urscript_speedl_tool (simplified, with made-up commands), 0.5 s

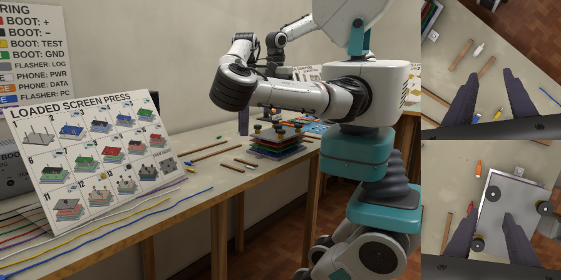R 241 236 1211, -1 100 0, 79 0 -61, 41. L 100 249 949, 0 100 0, 2 0 -100, 41. Base. Camera 390, 0 28 96, 100 1 0

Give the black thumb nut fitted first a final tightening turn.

right: speedl(in_tool([0.272, 0.048, -0.027, 0.02, 0.00, -0.29]), a=5)
right: rq_move(173)
left: speedl(in_tool([0.000, 0.000, 0.000, 0.00, 0.00, 0.00]), a=5)
left: rq_move(174)
set_base([0.000, 0.000, 0.000])
